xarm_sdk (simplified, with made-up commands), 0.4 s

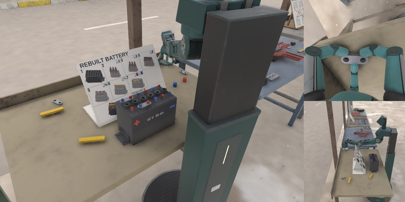R 691 -220 -3, 1 0 -100, -82 57 -1, 31, tips 0 -24 135, 19 11 135, -22 13 136. Base. Camera -541 483 664, 74 -35 -57, -43 -90 1
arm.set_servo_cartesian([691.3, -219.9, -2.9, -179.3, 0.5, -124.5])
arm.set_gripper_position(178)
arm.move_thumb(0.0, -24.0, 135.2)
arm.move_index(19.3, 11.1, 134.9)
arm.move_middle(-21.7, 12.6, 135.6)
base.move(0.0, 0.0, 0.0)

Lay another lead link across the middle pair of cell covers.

arm.set_servo_cartesian([681.0, -216.2, 25.7, -179.3, 0.5, -126.4])
arm.set_gripper_position(88)
arm.move_thumb(0.0, -20.1, 133.1)
arm.move_index(14.3, 8.1, 131.9)
arm.move_middle(-12.5, 7.0, 131.3)
